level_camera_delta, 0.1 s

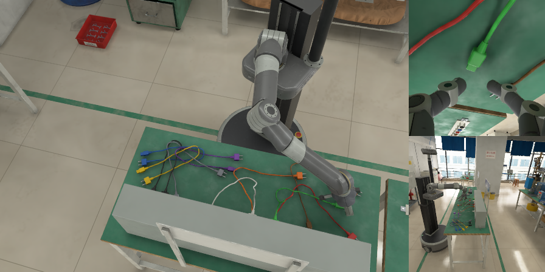R 561 1642 564, 37 93 2, -5 -1 100, 32, tips 0 -29 176, 30 123 159, 0 26 178, -30 124 157. Base. Camera 2471, -4 87 49, 100 5 0

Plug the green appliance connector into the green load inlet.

R497494505500491500501t500499500i500503497m500501500r500500500 B500500500
